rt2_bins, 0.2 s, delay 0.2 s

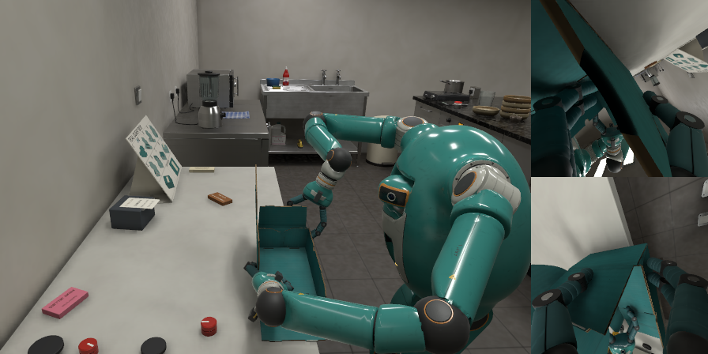R 396 -34 86, 44 7 -89, -88 21 -42, 77, tips 0 -46 145, 12 46 147, -12 48 147. L 488 173 45, 8 -93 -35, 83 -13 54, 66, tips 0 42 145, 12 -41 147, -12 -41 146. Base. Camera 469 1003 636, 3 -93 -36, -100 -4 2

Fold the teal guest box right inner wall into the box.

0 130 135 128 118 132 152 107 128 132 128 128 125 128 128 127 128 128 128 128 128 128 128 99 128 128 128 128 128 128 128 128 128 128 128 128
